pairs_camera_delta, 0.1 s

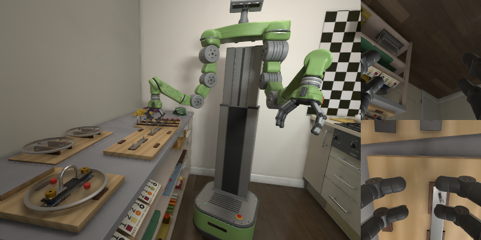R -177 1 1200, -6 95 31, 98 11 -14, 29, tips 18 -23 131, 18 23 130, -18 23 131, -18 -23 130. L 421 25 624, -30 95 1, 60 19 -78, 96, tips 18 56 147, 18 -56 147, -18 -56 147, -18 56 147. Base. Camera 344, 3 -98 -22

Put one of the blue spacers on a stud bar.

R: position x=-2 y=-10 z=+54 rotation rx=+4.7 ry=-0.5 rz=-1.5 grip=+1 thumb thumb_x=+0 thumb_y=+0 thumb_z=+0 index index_x=+0 index_y=+0 index_z=+0 middle middle_x=+0 middle_y=+1 middle_z=+0 ring ring_x=+0 ring_y=+0 ring_z=+0 | L: position x=+0 y=+0 z=+0 grip=+1 thumb thumb_x=+0 thumb_y=+0 thumb_z=+0 index index_x=+0 index_y=-1 index_z=+0 middle middle_x=+0 middle_y=-1 middle_z=+0 ring ring_x=+0 ring_y=+1 ring_z=+0 | base forward=+0 left=+0 turn_left=+0.0
